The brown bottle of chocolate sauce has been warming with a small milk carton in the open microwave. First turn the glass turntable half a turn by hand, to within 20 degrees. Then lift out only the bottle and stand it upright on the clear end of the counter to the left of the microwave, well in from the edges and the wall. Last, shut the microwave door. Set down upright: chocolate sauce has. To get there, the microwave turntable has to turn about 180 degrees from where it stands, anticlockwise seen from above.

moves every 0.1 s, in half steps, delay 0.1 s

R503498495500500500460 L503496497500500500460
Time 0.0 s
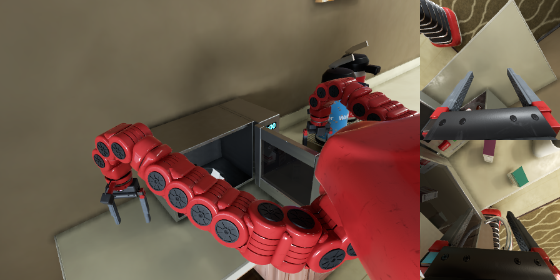C529 R599663493500600500600500498080e620590448 L430646397500600500400500501080e471584370

R499496502502502507460 L497496505506498500460
R493494511506504516460e525522508 L489496518516496500460
R485490525509506527460e552534507 L476496537533492500500
R476488537515508539460 L466494553546488499460
R469484548516512550464e572554510 L456490565556484498460
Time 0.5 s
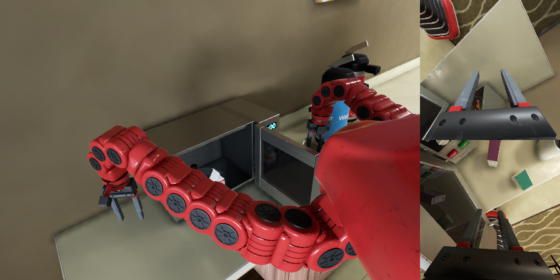C529 R597662496490599503599510496029e624593449 L427646401500599512400500498043e469586369

R462476558518514556500 L454486573563484498464
R461458564514520557500 L459476576567484497500
R461434564508528556500 L466462576571484496500
R467406549500530554500 L480450567572488492500
R474386530496528557500 L494440556573494490500
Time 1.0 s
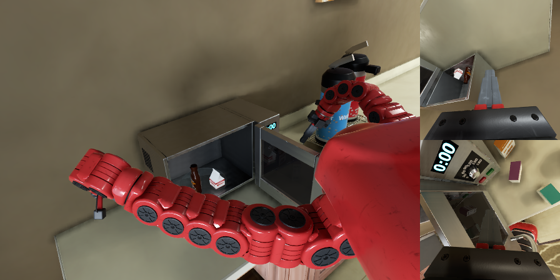C529 R589654510454587517586548485000e637602451 L418642417499583556401507488000e463595361

R483376508492524556500 L512434540571504488500
R489374495488518553500 L526430527571510490500
R493372486487514548500e532486504 L541432517570512491500e503588447
R493370480488512546500e549474496 L556436508571510496500e518618453
R491386477490510539500 L565446504560504499500e540632467
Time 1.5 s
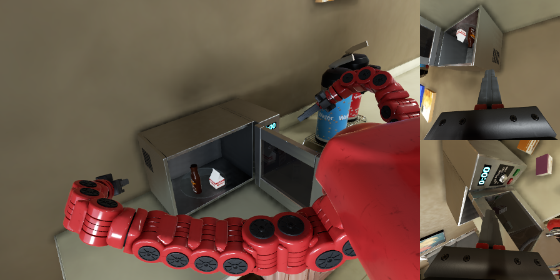C529 R585627511428566520559574468000e647599452 L421629426507544589402518498000e461609349

R495404478492508531500 L571460506541494500500
R497422479493504525500 L573466507524484502500
R498430483494502521500 L566472509516480502500
R494430482495502519500 L566478517510478503500
R493426478495504519500 L568484526503474503500
